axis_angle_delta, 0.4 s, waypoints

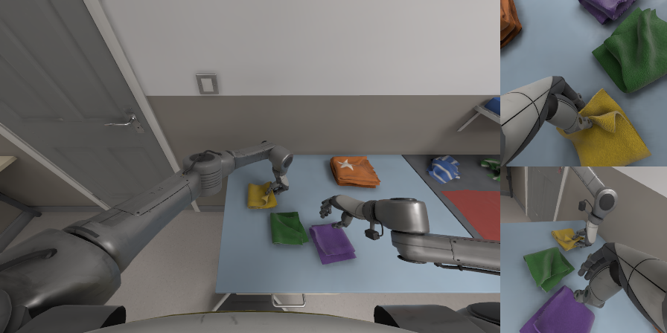R 395 -294 913, -6 12 -99, 88 47 0, 30, tips 15 28 134, 25 73 135, 6 74 135, -12 75 132. L 587 -102 794, -3 57 -82, -4 82 57, 3, tips 16 -37 136, 25 -56 136, 7 -57 137, -11 -54 132. Base. Head 0 48. Camera 134 -4 1498, 67 0 -74, 0 -100 0

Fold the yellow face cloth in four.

right gripper: 3.0; thumb: 0.0 0.0 -0.1; index: 0.0 0.0 0.0; middle: 0.0 0.0 0.0; ring: 0.0 0.0 0.0
left position: 0.0 0.0 0.0; gripper: 2.8; thumb: -0.1 0.7 -0.2; index: -0.1 -1.8 -0.1; middle: -0.1 -1.6 -0.2; ring: 0.0 -1.6 0.0
base: 0.0 0.0 0.0
